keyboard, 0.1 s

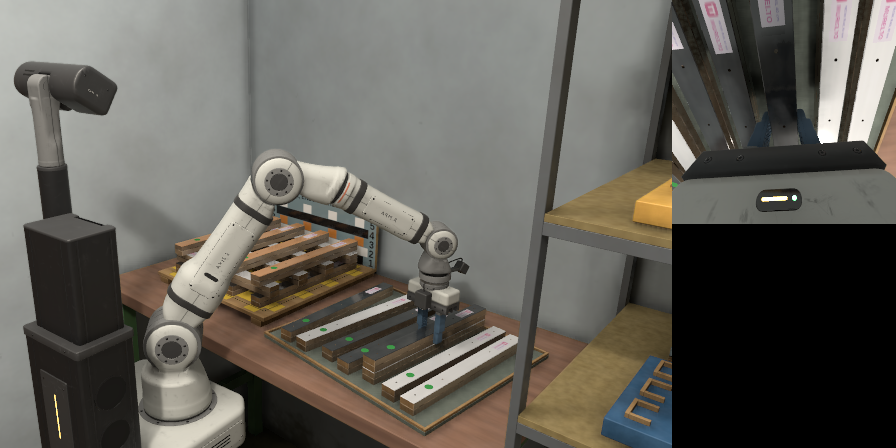R 227 640 1232, -1 100 0, 67 0 -74, 34. Base. Camera 694, 1 30 95, 100 -2 0

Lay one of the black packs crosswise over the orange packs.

> r11 x34
